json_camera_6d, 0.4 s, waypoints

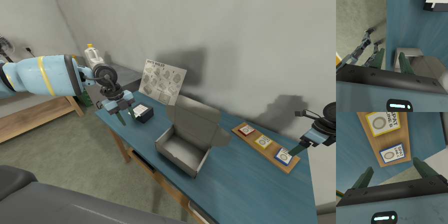R 589 158 504, 0 76 65, 88 -31 37, 110. L -179 35 510, 18 79 59, 72 -51 46, 40. Base. Camera 563, 0 -75 -66
{"right": {"position": [0.589, 0.158, 0.504], "rotation": [-0.483, -0.570, 0.665, 0.876, -0.315, 0.366], "gripper": 0.110}, "left": {"position": [-0.179, 0.035, 0.510], "rotation": [-0.665, -0.340, 0.664, 0.723, -0.514, 0.461], "gripper": 0.040}, "base": [0.000, 0.000, 0.000]}

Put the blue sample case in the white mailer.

{"right": {"position": [0.588, 0.158, 0.504], "rotation": [-0.481, -0.572, 0.665, 0.877, -0.313, 0.365], "gripper": 0.110}, "left": {"position": [-0.180, 0.035, 0.510], "rotation": [-0.664, -0.343, 0.665, 0.726, -0.511, 0.461], "gripper": 0.040}, "base": [0.000, -0.027, 0.043]}
